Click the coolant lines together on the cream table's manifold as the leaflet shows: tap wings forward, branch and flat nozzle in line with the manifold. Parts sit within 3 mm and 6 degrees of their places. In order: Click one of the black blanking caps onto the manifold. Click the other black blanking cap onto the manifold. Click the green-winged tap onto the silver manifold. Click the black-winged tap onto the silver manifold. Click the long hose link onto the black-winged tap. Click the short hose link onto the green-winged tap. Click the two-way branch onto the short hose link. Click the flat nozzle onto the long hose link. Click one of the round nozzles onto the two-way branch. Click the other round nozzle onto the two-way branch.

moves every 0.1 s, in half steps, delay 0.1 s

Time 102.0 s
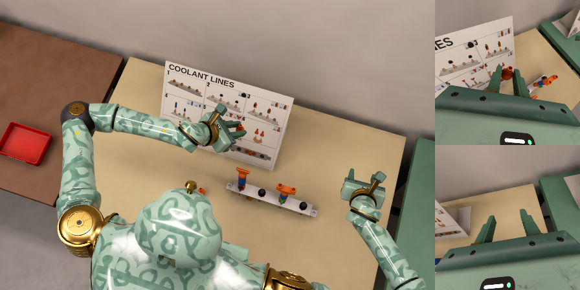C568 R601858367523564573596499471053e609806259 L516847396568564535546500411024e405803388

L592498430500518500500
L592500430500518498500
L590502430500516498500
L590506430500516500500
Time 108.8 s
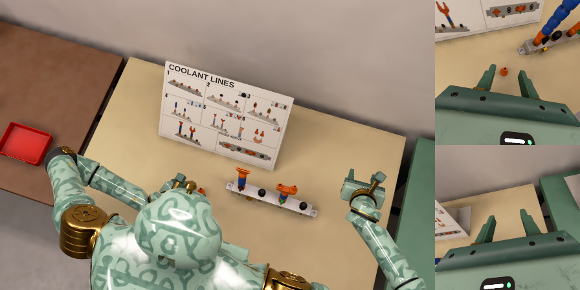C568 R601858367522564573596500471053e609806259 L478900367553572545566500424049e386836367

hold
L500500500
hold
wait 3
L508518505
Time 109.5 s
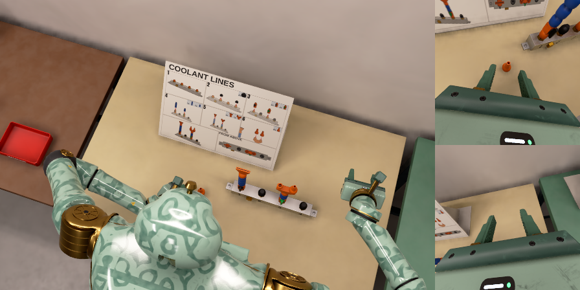C568 R601858367522564573596500471053e609806259 L477902366552572546566500425049e386836367

L515536512
L520542518
L522538521
L518530516
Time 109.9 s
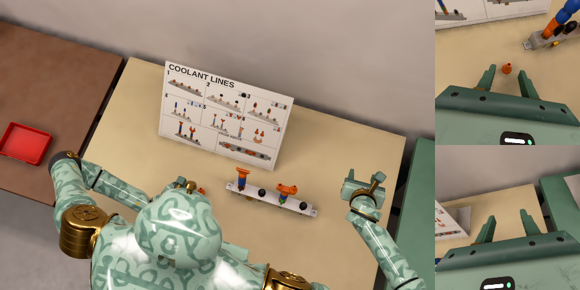C568 R601858367522564573596500471053e609806259 L481909369552572546566500425049e391840367

L513520512
L507510507
hold
hold
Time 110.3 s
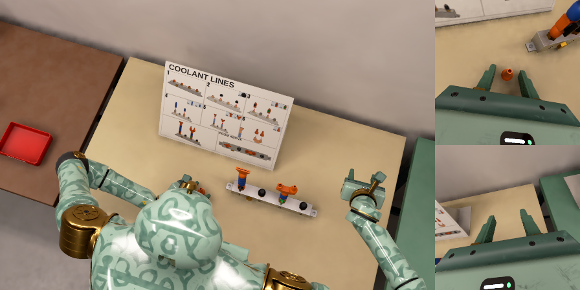C568 R601858367522564573596500471053e609806259 L483913372552572546566500425049e393841368

L498498498500500500460
L498500498500500500460
L498500500500500500466
L500500500
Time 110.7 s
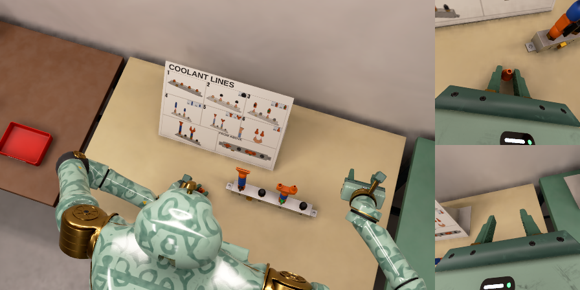C568 R601858367522564573596500471053e609806259 L483913372553572546566500425023e393841367

hold
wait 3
L500474498
L504446498e494478517
L514418498500504500500
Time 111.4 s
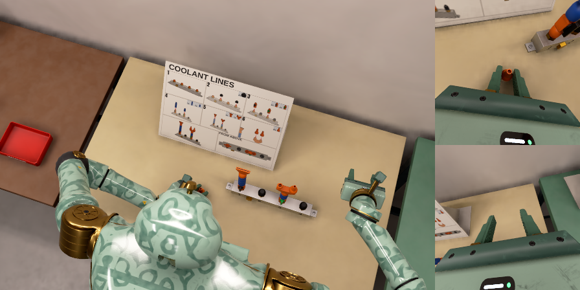C568 R601858367522564573596500471053e609806259 L483909371553572546566500425023e392838369

L525402497500510500500
L533394496500514500500
L537394494500516500500
L539394492500516500500
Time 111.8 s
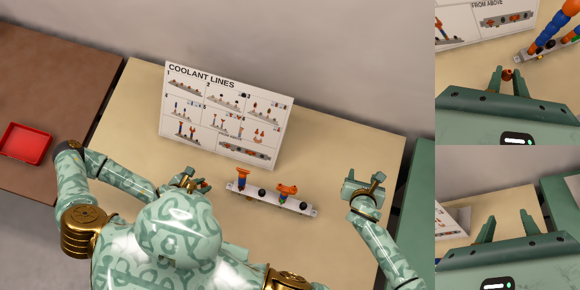C568 R601858367522564573596500471053e609806259 L487892371555572542561500421023e393832374

L543394493500518500500
L547396491500520500500
L551398490500520500500e542428541
L558402488498522498500
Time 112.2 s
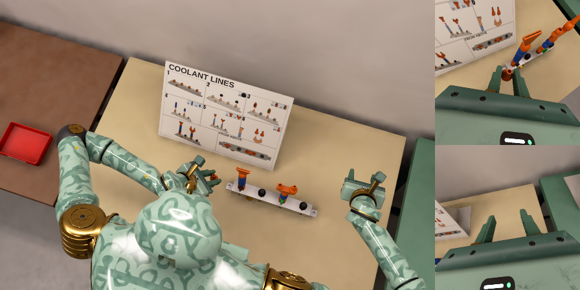C568 R601858367523564573596499471053e609806259 L496870369560572535550500413023e398821381

L564408487498522500500
L576424484500520500500
L588448484500518498500
L594488484500518498500
